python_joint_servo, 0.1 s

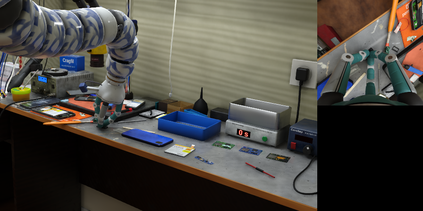R joints 32 10 -30 12 -28 -31 -24, 760 62 22, 0 36 -93, 86 47 18, 3, tips 0 -11 147, 6 4 145, -9 7 147. Torso joints 647. Camera -136 -843 421, 77 59 -26, 61 -79 4
arm.servo_j([0.554, 0.181, -0.531, 0.208, -0.488, -0.544, -0.416])
arm.gripper.move(0.003)
arm.move_thumb(0.000, -0.011, 0.147)
arm.move_index(0.006, 0.004, 0.145)
arm.move_middle(-0.009, 0.007, 0.147)
torso.move(0.647)

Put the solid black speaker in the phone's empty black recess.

arm.servo_j([0.534, 0.178, -0.535, 0.223, -0.502, -0.558, -0.425])
arm.gripper.move(0.000)
arm.move_thumb(0.000, -0.008, 0.145)
arm.move_index(0.005, 0.003, 0.145)
arm.move_middle(-0.005, 0.003, 0.145)
